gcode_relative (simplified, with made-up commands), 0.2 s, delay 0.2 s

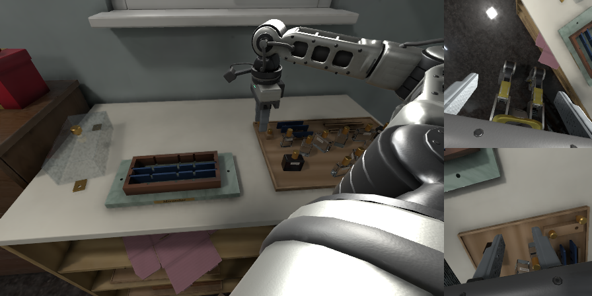R 334 -461 118, -3 -4 -100, 75 -66 0, 40. L 360 99 379, 0 0 -100, 0 -100 0, 110. Base. Head -46 42. Camera 98 -60 426, 52 -53 -67, -72 -70 0

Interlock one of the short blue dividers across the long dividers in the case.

T1 G91 G1 X-13.7 Y-40.7 Z-2.3 A1.1 B-0.9 C-0.1 S39.7
